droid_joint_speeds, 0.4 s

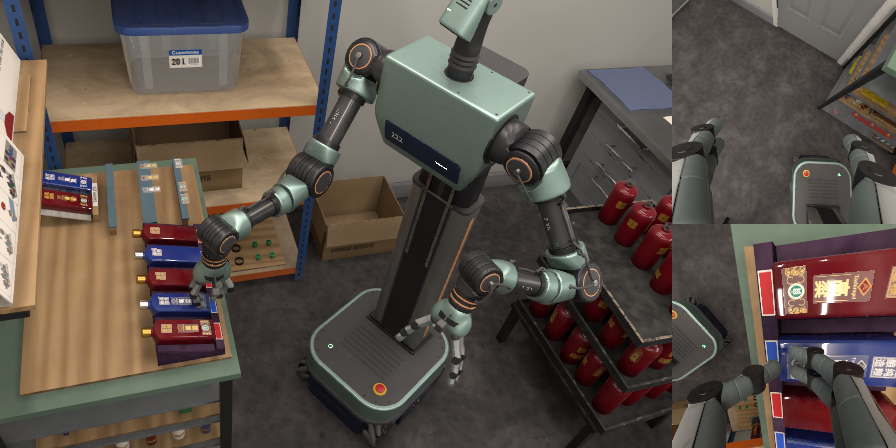R joints 35 -5 61 -7 -91 33, 617 -207 78, 9 -5 -99, 86 -51 11, 9, tips 0 -12 136, 12 14 147, -12 14 147. L joints -10 41 137 32 -92 119, 422 311 211, 43 0 -90, 0 -100 0, 126, tips 0 75 145, 12 -74 147, -12 -74 147. Torso joints 785. Base. Camera 1190 547 1331, -58 -41 -71, -67 73 13

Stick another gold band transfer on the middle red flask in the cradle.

[-0.03, -0.02, 0.20, -0.02, -0.17, -0.01, 0.94, 0.000, 0.000, 0.000, 0.000, -0.008, -0.003, 0.000, -0.008, -0.003, 0.00, 0.00, 0.00, 0.00, 0.00, 0.00, 0.00, 0.000, 0.000, 0.000, 0.000, 0.000, 0.000, 0.000, 0.000, 0.000, 0.000, 0.000, 0.000, 0.000]
